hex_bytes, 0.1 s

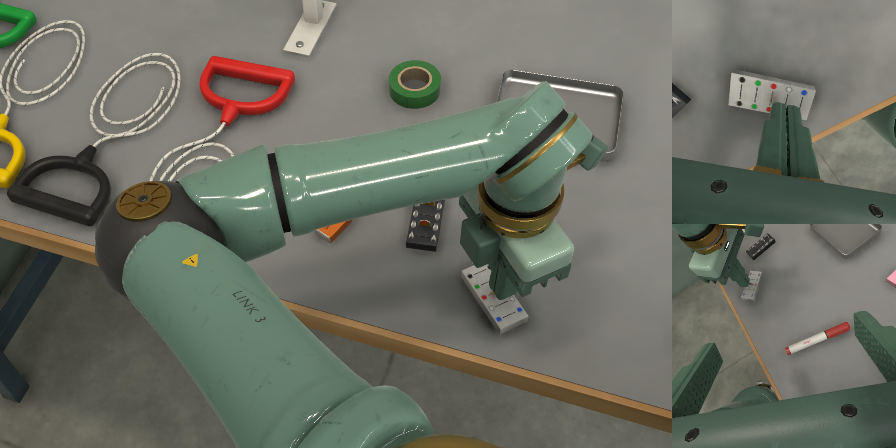R 364 535 382, -59 67 44, 65 8 76, 110. L 117 733 451, 0 100 1, 41 1 -91, 0. Camera 782, -5 81 58, 100 6 0

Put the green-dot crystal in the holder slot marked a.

8008008008008008000007E47AA7DF806805883FEB
